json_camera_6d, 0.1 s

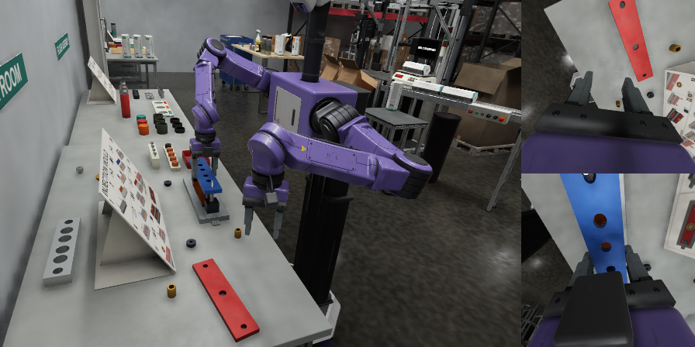R -196 -3 1173, -9 89 44, -93 9 -37, 58. L 4 130 777, -8 90 44, -99 -13 7, 54. Base. Camera 635, 8 -90 -44
{"right": {"position": [-0.196, -0.003, 1.173], "rotation": [0.367, 0.441, -0.819, -0.926, 0.087, -0.369], "gripper": 0.058}, "left": {"position": [0.004, 0.130, 0.777], "rotation": [-0.118, 0.425, -0.898, -0.990, -0.126, 0.071], "gripper": 0.054}, "base": [0.000, 0.000, 0.000]}

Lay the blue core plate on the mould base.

{"right": {"position": [-0.198, 0.019, 1.183], "rotation": [0.366, 0.440, -0.820, -0.926, 0.086, -0.368], "gripper": 0.048}, "left": {"position": [0.004, 0.130, 0.777], "rotation": [-0.118, 0.425, -0.898, -0.990, -0.126, 0.071], "gripper": 0.054}, "base": [0.000, 0.000, -0.001]}
